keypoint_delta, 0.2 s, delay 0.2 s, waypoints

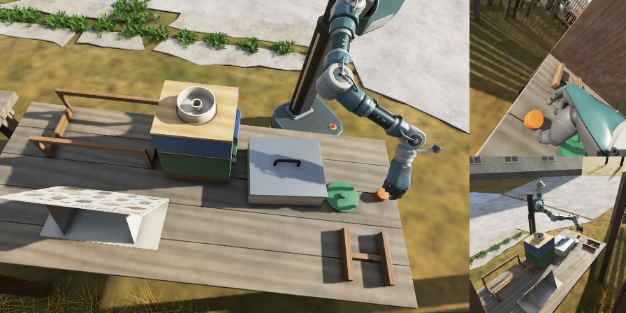R 642 969 429, 0 100 0, -10 0 -100, 39, tips 15 10 124, 14 83 126, 7 44 74, -10 41 66, -21 39 60. Base. Camera 1052, 4 87 49, 100 -5 0

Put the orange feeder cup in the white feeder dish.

R501518501500500494501500503t500500500i500500500m500500500r500500499l500500500 B500500500
